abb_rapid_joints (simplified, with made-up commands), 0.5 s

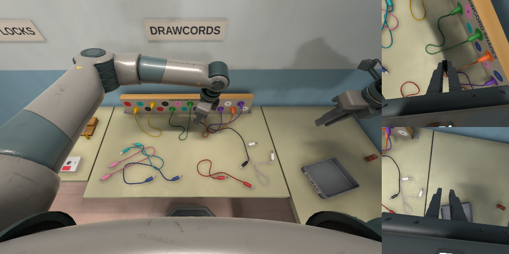R joints 110 89 -112 128 -98 80 -140, 452 -485 207, 21 0 -98, 0 -100 0, 20. L joints 81 6 -96 97 -104 96 -18, 537 -34 102, 7 19 -98, 94 -34 1, 12. Torso joints 797. Base. Head 0 56. Camera 126 -4 664, 56 0 -83, 0 -100 0
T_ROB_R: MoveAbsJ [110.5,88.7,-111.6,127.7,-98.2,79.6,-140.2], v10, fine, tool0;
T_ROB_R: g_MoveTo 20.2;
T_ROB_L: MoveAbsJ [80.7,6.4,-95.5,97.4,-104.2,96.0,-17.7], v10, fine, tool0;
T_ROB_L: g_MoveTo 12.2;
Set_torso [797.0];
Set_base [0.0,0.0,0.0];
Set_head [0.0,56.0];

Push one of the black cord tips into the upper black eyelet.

T_ROB_R: MoveAbsJ [110.5,88.8,-111.6,127.6,-98.2,79.6,-140.3], v10, fine, tool0;
T_ROB_L: MoveAbsJ [85.7,24.2,-100.2,112.8,-109.9,85.3,-66.0], v200, fine, tool0;
T_ROB_L: g_MoveTo 0.1;
Set_base [-0.1,0.1,0.0];
